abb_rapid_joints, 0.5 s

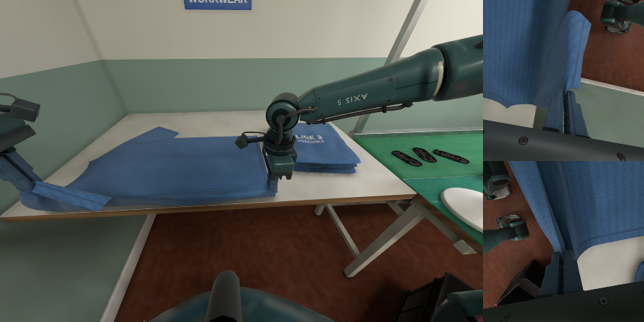R joints 125 28 -124 108 -64 67 -25, 421 -113 73, 0 0 -100, 100 0 0, 4. L joints 131 77 -108 109 -74 108 -58, 369 392 177, 0 0 -100, -100 0 0, 4. Torso joints 260. Base. Head -4 38. Camera 115 -7 400, 79 -6 -61, -8 -100 0
T_ROB_R: MoveAbsJ [125.2,28.2,-124.3,108.1,-63.9,67.3,-24.9], vmax, fine, tool0;
T_ROB_R: g_MoveTo 3.9;
T_ROB_L: MoveAbsJ [130.9,77.4,-107.9,108.6,-74.5,108.1,-57.5], vmax, fine, tool0;
T_ROB_L: g_MoveTo 4.3;
Set_torso [259.7];
Set_base [0.0,0.0,0.0];
Set_head [-4.3,37.8];

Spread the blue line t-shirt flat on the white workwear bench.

T_ROB_R: MoveAbsJ [121.3,26.0,-122.6,97.6,-58.8,73.4,-32.6], vmax, fine, tool0;
T_ROB_R: g_MoveTo 0.0;
T_ROB_L: MoveAbsJ [125.9,65.6,-106.9,92.4,-75.0,105.2,-63.3], vmax, fine, tool0;
T_ROB_L: g_MoveTo 5.8;
Set_base [0.0,0.2,0.0];
